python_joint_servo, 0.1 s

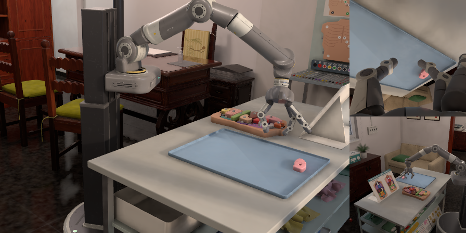R joints 16 54 12 72 -49 67 -8, 725 -180 912, -2 -27 -96, 100 -4 0, 52, tips 0 -39 175, 30 125 157, 0 37 178, -30 125 157. Torso joints 784. Base. Camera 596 -1759 1450, -17 93 -31, 98 19 4
arm.servo_j([0.280, 0.937, 0.211, 1.254, -0.859, 1.177, -0.134])
arm.gripper.move(0.052)
arm.move_thumb(0.000, -0.039, 0.175)
arm.move_index(0.030, 0.125, 0.157)
arm.move_middle(0.000, 0.037, 0.178)
arm.move_ring(-0.030, 0.125, 0.157)
torso.move(0.784)
base.move(0.000, 0.000, 0.000)

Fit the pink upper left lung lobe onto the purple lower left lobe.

arm.servo_j([0.417, 0.932, 0.316, 1.286, -0.903, 1.031, -0.490])
torso.move(0.782)
